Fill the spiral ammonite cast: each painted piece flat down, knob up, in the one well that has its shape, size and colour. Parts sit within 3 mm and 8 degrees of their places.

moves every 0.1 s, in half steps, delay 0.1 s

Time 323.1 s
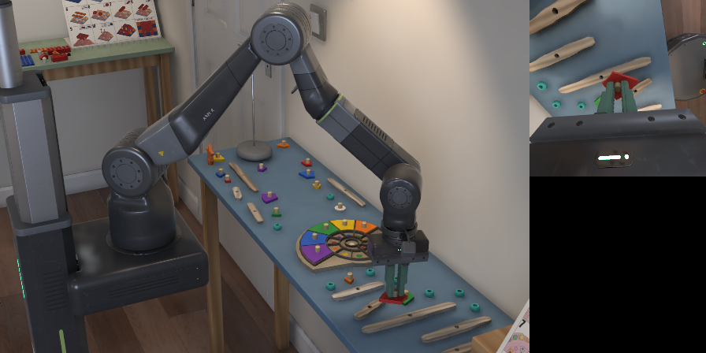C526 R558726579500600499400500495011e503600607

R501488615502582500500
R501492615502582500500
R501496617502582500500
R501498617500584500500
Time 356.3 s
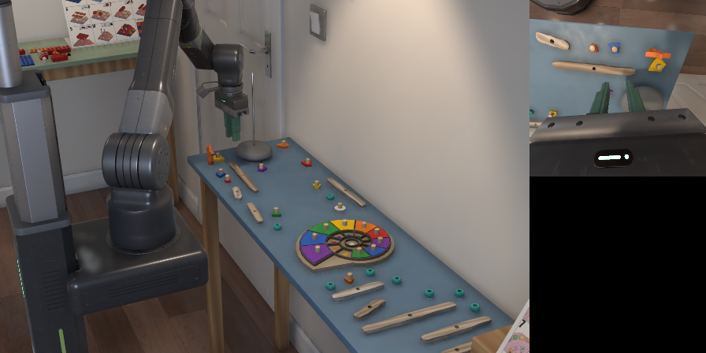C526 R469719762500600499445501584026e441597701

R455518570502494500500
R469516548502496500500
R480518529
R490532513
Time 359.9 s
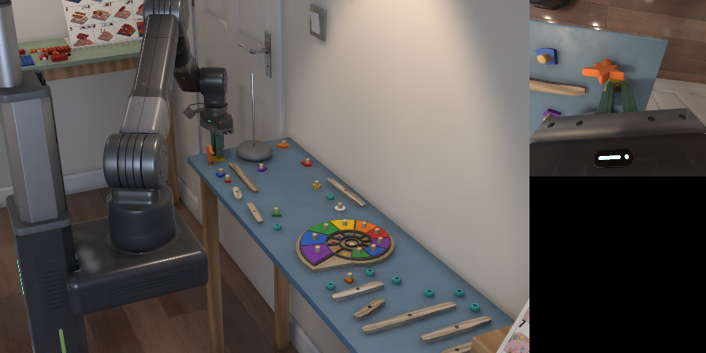C526 R459741780500600500441500581011e436618718

R501464494
R511452477
R525450457500504500500
R543454426500508500500
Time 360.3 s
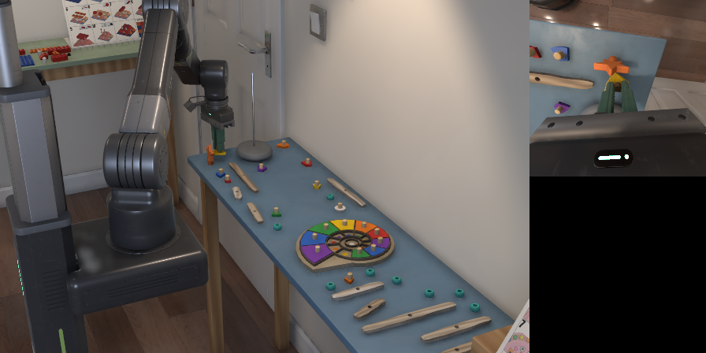C526 R460734777500600500441500581011e436613715

R557462399500510500500
R563470386500512500500
R566478384498512500500
R566484384498514500500
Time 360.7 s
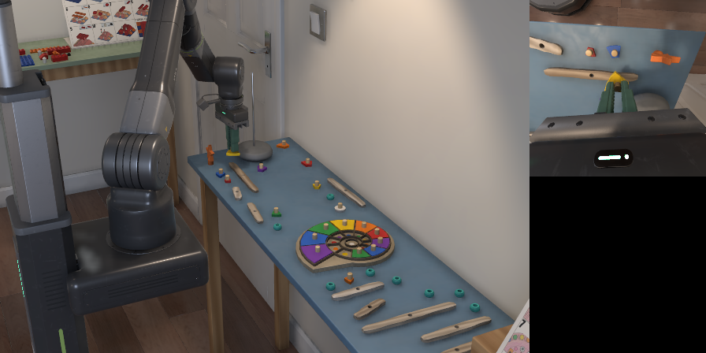C526 R473726755500600501448500586011e442600703

R566488384500514500500
R566490384500514500500
R566490384498514500500
R566492384498516500500
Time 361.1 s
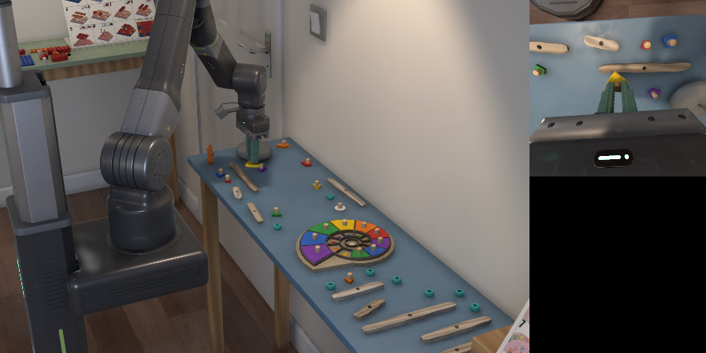C526 R487724730499600500458499591011e451591690

R566496384498516498500
R568498385498514498500
R568498385500514500500
R566500384500514500500
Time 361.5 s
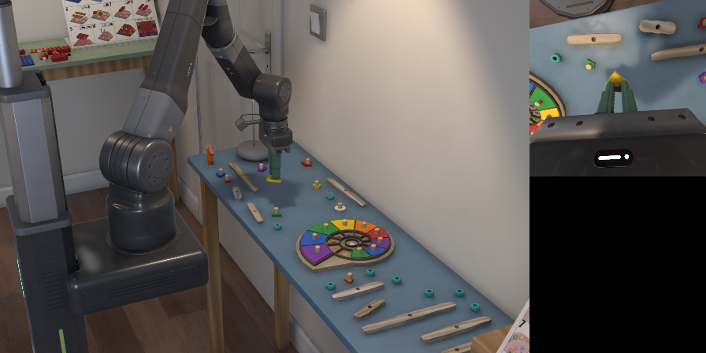C526 R502723705500600500468500595011e461586679

R566502382498514498500
R566504384498514498500
R568506385498514500500
R568508385498514500500
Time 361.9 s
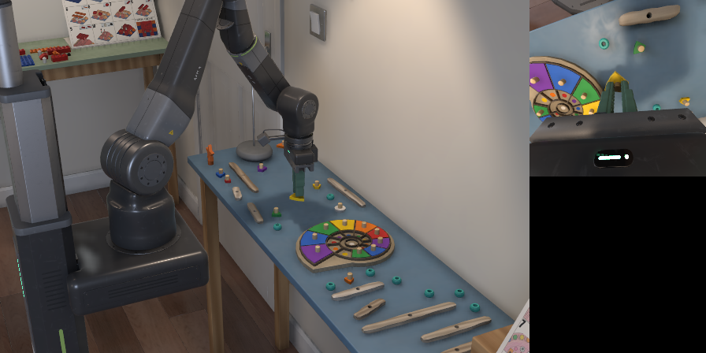C526 R516724680500600500479500598011e472585666

R568510385500514498500
R566514384500514498500
R565518388498514500500
R556520405498512500500
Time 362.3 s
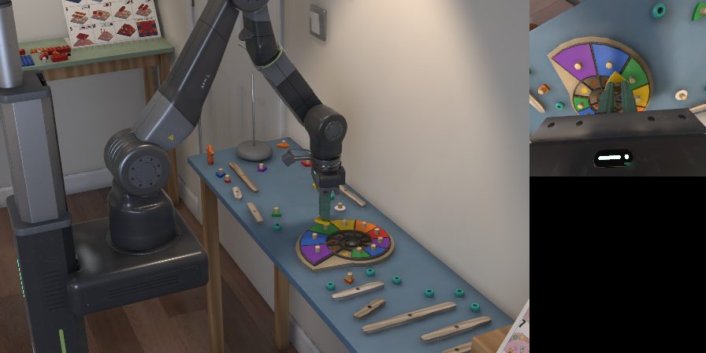C526 R530727655500600501490499599011e484587653

R544520424498510500500
R530518446498508498500
R521516467
R510508485498502500500
